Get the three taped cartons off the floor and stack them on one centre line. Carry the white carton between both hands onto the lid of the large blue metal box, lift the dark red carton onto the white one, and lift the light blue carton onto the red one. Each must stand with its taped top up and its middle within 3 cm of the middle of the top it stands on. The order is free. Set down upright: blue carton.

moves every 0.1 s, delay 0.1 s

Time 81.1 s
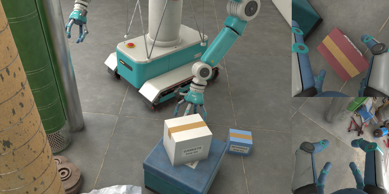C538 R414629532479574436405500531066t500460623i539500623m500540623r460500623e418581638 L546688458481591464412500548111t500563623i595500610m500438623r410500614e593581501

L500503499r494500495
L500504499t500496500m500504500
L500504499t500497500m500504500
L500505499
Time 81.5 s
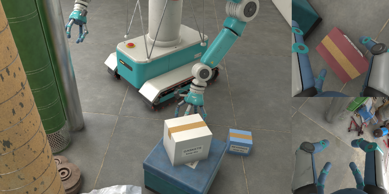C538 R414629532479574436405500531066t500460623i539500623m500540623r460500623e418581638 L546690458481591464412500547103t500558623i595500610m500442623r404500609e592582501

L500505499t500501500i501500499
L500504499t500501500
L500504498t500496500m500507500
L500504498t500499500m500501500
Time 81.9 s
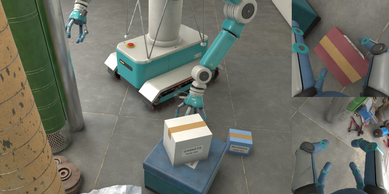C538 R414629532479574436405500531066t500460623i539500623m500540623r460500623e418581638 L546692457481591464412500547100t500557623i595500610m500444623r404500609e590584501

L500504499t500499500i502500498m500499500
L500505499
L500503499
hold
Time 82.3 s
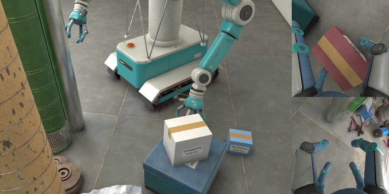C538 R414629532479574436405500531066t500460623i539500623m500540623r460500623e418581638 L546695456481591464412500547097t500556623i594500610m500445623r404500609e588585500

hold
Lt500499500i502500498
Lt500491500m500508500
Lt500488500m500511500
Lm500511500
Lt500494500m500511500
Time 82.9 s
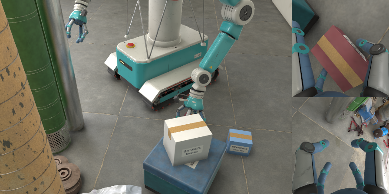C538 R414629532479574436405500531066t500460623i539500623m500540623r460500623e418581638 L546695456481591464412500547085t500549623i594500611m500450623r404500609e588585500

Lt500497500m500499500
Lt500504500m500500499
Lt500501500i501500499m500509499r501500501
Lt500495499i499500501m500519497r504500503
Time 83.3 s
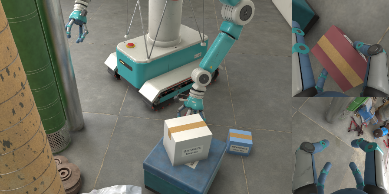C538 R414629532479574436405500531066t500460623i539500623m500540623r460500623e418581638 L546695456481591464412500547080t500546623i594500611m500453623r404500609e588585500

Lt500488499i496500503m500525496r506500505
Li494500504m500521496
Lt500482497i494500504m500524494r505500504
Li494500504r505500504
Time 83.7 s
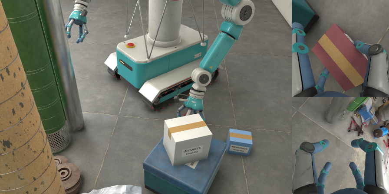C538 R414629532479574436405500531066t500460623i539500623m500540623r460500623e418581638 L546695456481591464412500547074t500546623i589500614m500458623r409500613e588585500

Li494500504r506500504
Li494500503m500524494r506500504
Li494500503r504500502
L500491500i494500503r504500502
